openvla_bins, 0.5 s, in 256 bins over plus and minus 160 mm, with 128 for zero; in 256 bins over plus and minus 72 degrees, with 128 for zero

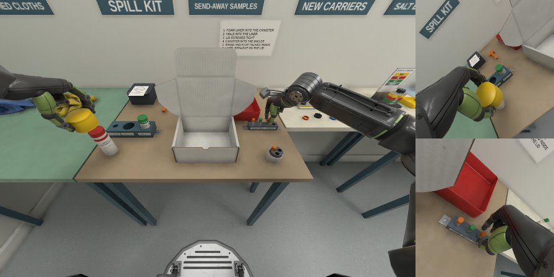R 263 -84 620, 1 69 72, 1 -72 69, 11, tips 15 28 125, 15 65 126, 6 44 74, -10 40 66, -22 39 59. L -335 -54 372, 2 62 79, -16 78 -61, 50, tips 15 -14 124, 24 -80 125, 6 -78 125, -10 -43 56, -22 -42 51. Base. Head 0 46. Camera 1259, 0 -69 -72

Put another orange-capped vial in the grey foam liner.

128 128 128 128 128 128 0 128 134 127 129 121 127 128 128 128 128 128 128 128 128 127 128 128 128 128 128 128 93 128 128 128 128 128 128 128 128 128 128 128 128 128 128 128 128 128 128 128 128
